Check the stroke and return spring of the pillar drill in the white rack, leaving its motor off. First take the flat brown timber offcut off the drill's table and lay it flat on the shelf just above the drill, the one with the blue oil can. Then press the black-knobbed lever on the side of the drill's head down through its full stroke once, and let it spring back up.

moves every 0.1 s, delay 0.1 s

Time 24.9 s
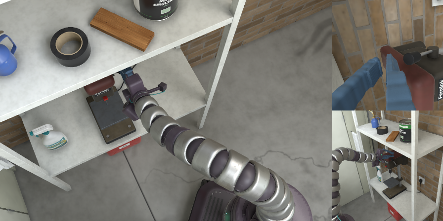C570 R453811409456531584515595473012e521751308

hold
hold
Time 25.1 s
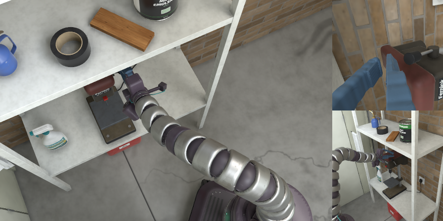C570 R453811409455531584515595473012e521751308

hold
hold
R501497499
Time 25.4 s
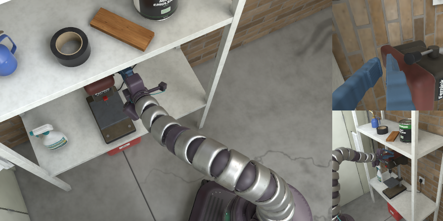C570 R453811409455531584515595473012e521751308

hold
hold
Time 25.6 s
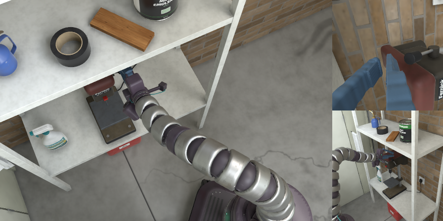C570 R453811409455531584515595473012e521750308

hold
R501507502e498505508
R501517501e496510510
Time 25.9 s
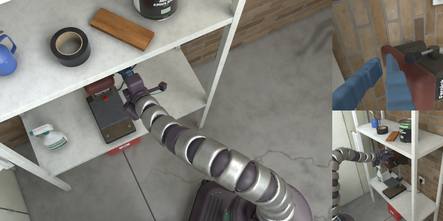C570 R453811409455531584515595473012e522750308

R506523491e497511502
R512524479e499509493
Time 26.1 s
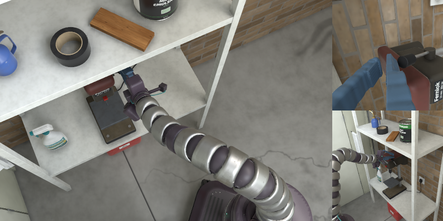C570 R453816409455531584515595473012e521752311

R515529474e498511490
R515533475e496514491
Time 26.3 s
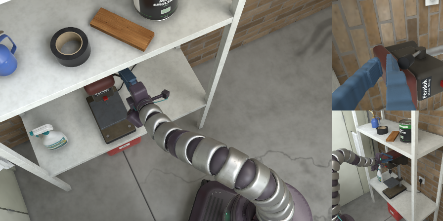C570 R456822404454530583514595473012e522754309

R513537478e492518494
R511538481e488522497
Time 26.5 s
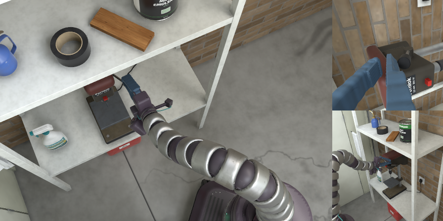C570 R459829398454530583514595473012e521757308

R508541485e486526500
R507544488e484530504
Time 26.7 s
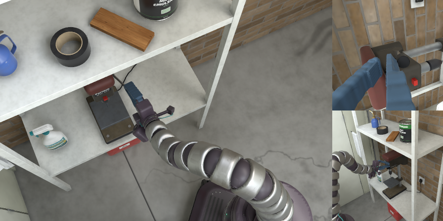C570 R461838394454530583514595473012e520761307

R503542493e483533508
R501542499e482535511
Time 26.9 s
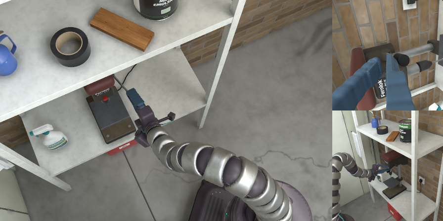C570 R461847392455530584514595473012e516768309

R498544504e482537514
R495542510e483538517
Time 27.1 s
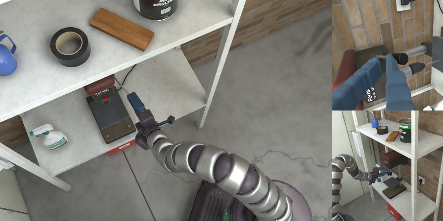C570 R461857393455530584514595473012e512775311

R492538515e484536519
R491534517
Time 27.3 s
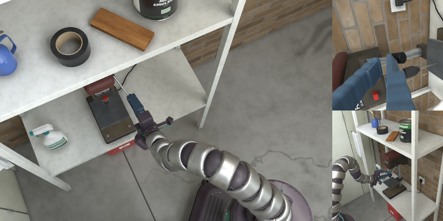C570 R460866396455530584514595473012e509784315

R493525515
R495518513
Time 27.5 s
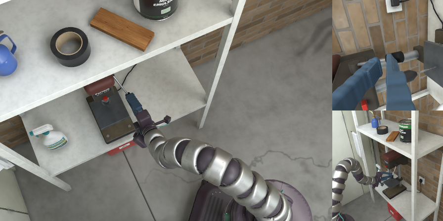C570 R458874400455530584514595473012e506792319

R497507507
hold
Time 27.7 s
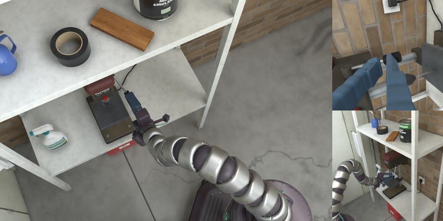C570 R457877402455530584514595473012e504796321

hold
hold
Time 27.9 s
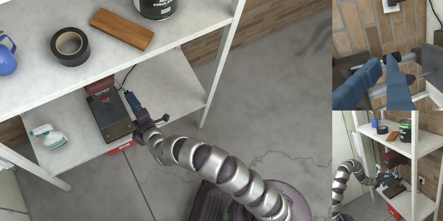C570 R457877402455531584515595473012e504796322

R500499500
R500500501
R500500501
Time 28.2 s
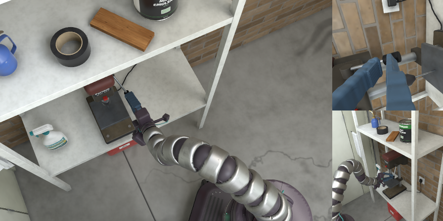C570 R457877402455531584515595473012e504796322

R500500502
R499500502
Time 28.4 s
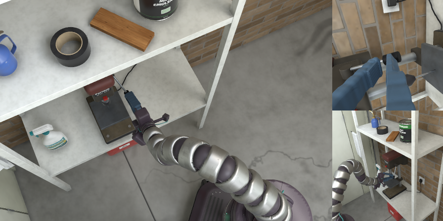C570 R456877403455531584515595473012e504797322

R499501502
hold
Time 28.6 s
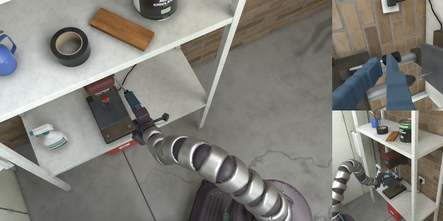C570 R456878403455531584515595473012e504797322

R500500501
R499500502
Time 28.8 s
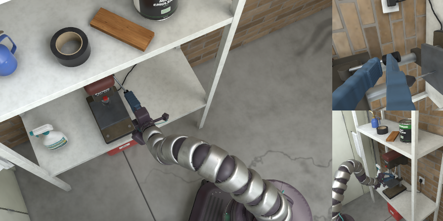C570 R456878403455531584515595473012e504797323

R499501502
R499500502
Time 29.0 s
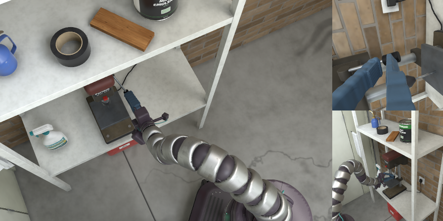C570 R456878404455531584515595473012e504798323

R499500502
hold
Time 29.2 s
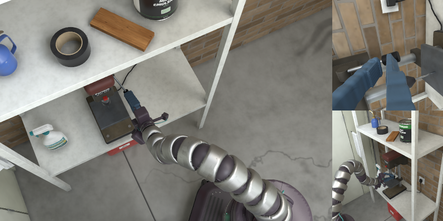C570 R456879404455531584515595473012e504798323

R500499502
R499499502
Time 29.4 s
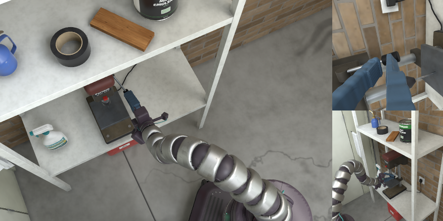C570 R455879405455531584515595473012e503799323

R499500503
R499500503
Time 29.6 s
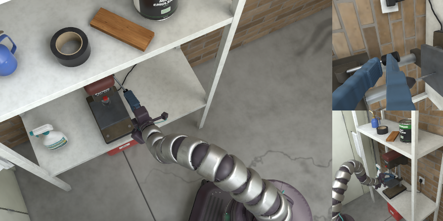C570 R455879405455531584515595473012e503799324

R501498500
hold
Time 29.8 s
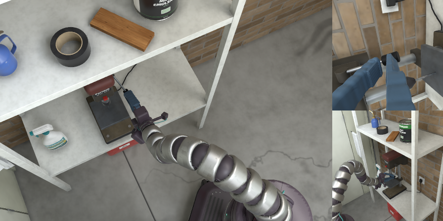C570 R455879405455531584515595473012e503799324

hold
hold
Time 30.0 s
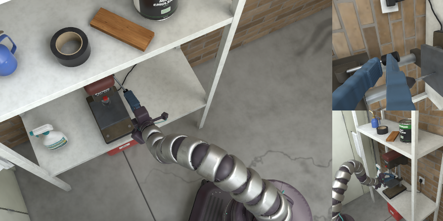C570 R455879405455531584515595473012e503799324

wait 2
R503491495
R506484487500500500508
R509478476
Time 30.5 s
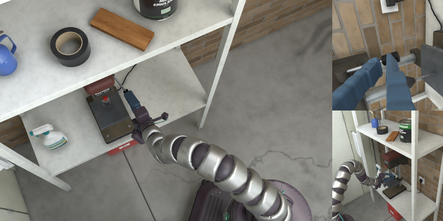C570 R456878404455531584515595473012e504798323

R509476466500501500524
R507477458
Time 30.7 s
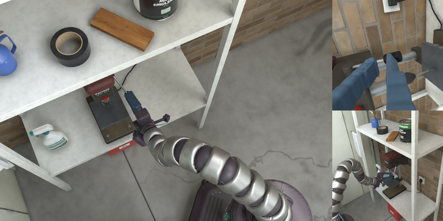C570 R457874399454531583515595473020e505793319

R505484454500501500523e500485464
R503485454e501486465
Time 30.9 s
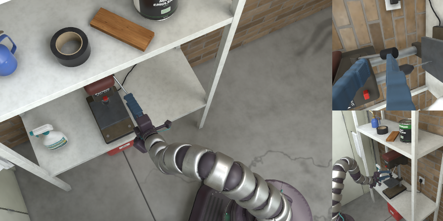C570 R459869390455531584515595472037e505788311

R502485458501500500513e501487466
R503489466e501491473
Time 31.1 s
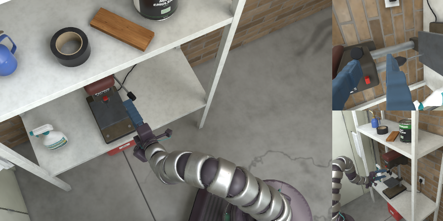C570 R459866380455531584514595472053e506784304

R502492477
R501495488500501500500
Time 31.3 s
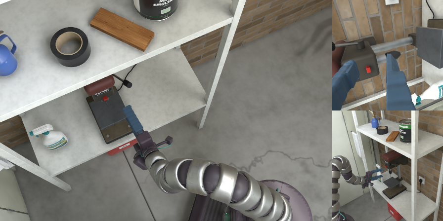C570 R459864372454531583515595473060e506782298

hold
hold
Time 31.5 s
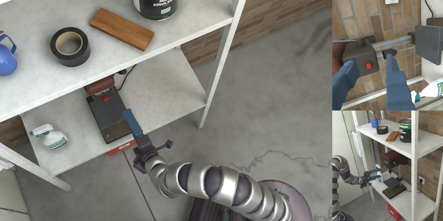C570 R459863370455531584515595473060e506781295

hold
hold
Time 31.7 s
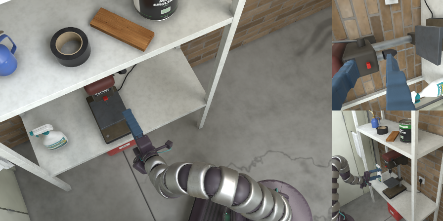C570 R459863370455531584515595473060e506781295

hold
hold
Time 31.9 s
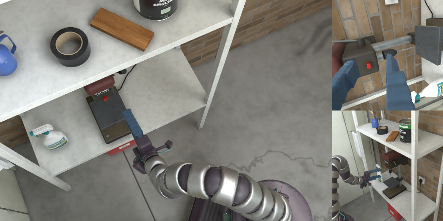C570 R459863370455531584515595473060e506781295

hold
hold
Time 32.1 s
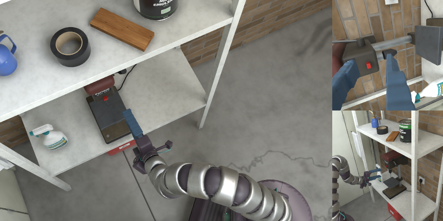C570 R459863369455531584515595473060e506781295

hold
hold
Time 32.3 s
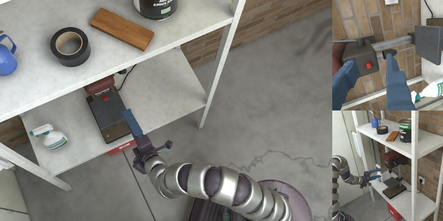C570 R459863369455531584515595473060e506781295

done
